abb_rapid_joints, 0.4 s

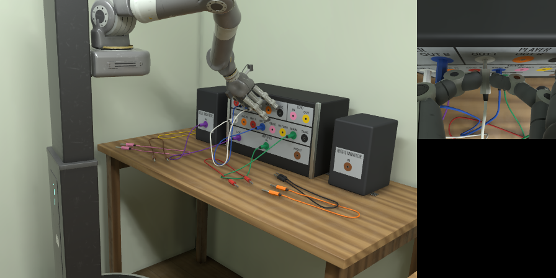R joints 61 75 59 127 45 -50 14, 633 -7 229, 65 11 -75, 16 -99 0, 9, tips 0 -18 158, 30 108 170, 0 14 160, -30 97 176. Torso joints 988. Camera -419 -1528 599, 47 84 -27, 88 -48 3
MoveAbsJ [60.6,74.8,59.4,127.3,44.8,-50.4,13.5], vmax, fine, tool0;
g_MoveTo 8.9;
Set_thumb [0.0,-18.1,158.0];
Set_index [30.3,108.2,170.1];
Set_middle [0.0,14.0,160.3];
Set_ring [-30.3,96.9,175.8];
Set_torso [988.2];

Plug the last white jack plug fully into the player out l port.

MoveAbsJ [61.9,73.9,59.6,129.0,44.7,-50.1,13.6], vmax, fine, tool0;
g_MoveTo 12.4;
Set_thumb [0.0,-19.8,158.1];
Set_index [30.3,109.3,169.7];
Set_middle [0.0,15.5,160.4];
Set_ring [-30.3,98.3,174.9];
